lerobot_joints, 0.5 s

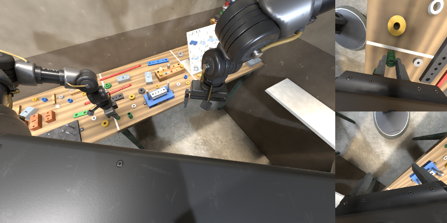R joints 122 11 -112 131 -58 14 -153, 375 -96 298, 0 0 -100, 0 100 0, 110. L joints 85 53 -124 112 -55 -16 90, 404 375 50, 0 0 -100, 82 57 0, 25. Torso joints 870. Base. Camera 115 8 698, 48 6 -88, 12 -99 0
{"right_j1.pos": 121.6, "right_j2.pos": 11.4, "right_j3.pos": -112.4, "right_j4.pos": 131.1, "right_j5.pos": -58.3, "right_j6.pos": 13.7, "right_j7.pos": -152.5, "right_grip.pos": 100, "left_j1.pos": 85.4, "left_j2.pos": 52.9, "left_j3.pos": -124.0, "left_j4.pos": 111.9, "left_j5.pos": -55.4, "left_j6.pos": -15.9, "left_j7.pos": 89.8, "left_grip.pos": 23, "t1.pos": 870.4, "forward.pos": 0.0, "left.pos": 0.0, "turn_left.pos": 0.0}

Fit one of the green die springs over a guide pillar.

{"right_j1.pos": 121.7, "right_j2.pos": 11.5, "right_j3.pos": -112.3, "right_j4.pos": 131.2, "right_j5.pos": -58.3, "right_j6.pos": 13.8, "right_j7.pos": -152.5, "right_grip.pos": 100, "left_j1.pos": 91.2, "left_j2.pos": 53.2, "left_j3.pos": -124.3, "left_j4.pos": 115.9, "left_j5.pos": -59.3, "left_j6.pos": -13.2, "left_j7.pos": 93.7, "left_grip.pos": 1, "t1.pos": 869.6, "forward.pos": 0.0, "left.pos": 0.0, "turn_left.pos": 0.0}
